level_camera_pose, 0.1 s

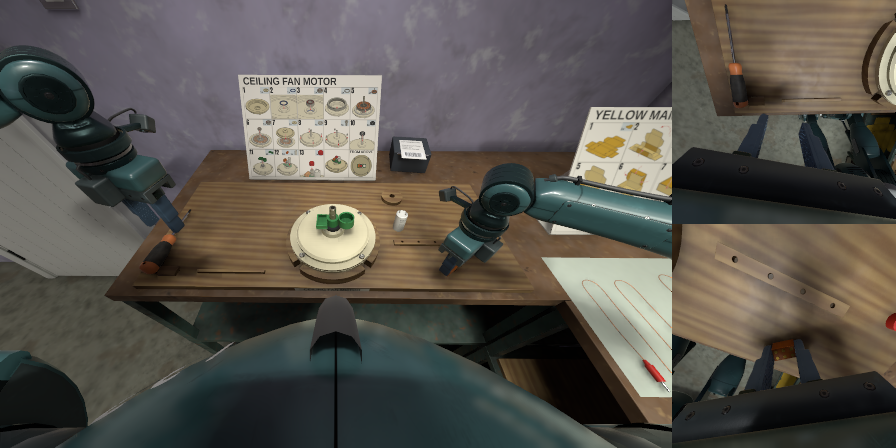R 250 421 259, 0 100 0, 81 0 58, 29. L -302 286 264, 0 100 0, 96 0 -26, 44. Base. Head 0 48. Camera 461, 0 74 67, 100 0 0
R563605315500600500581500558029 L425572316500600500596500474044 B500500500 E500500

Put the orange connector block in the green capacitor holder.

R557598316500600501577500563017 E500499
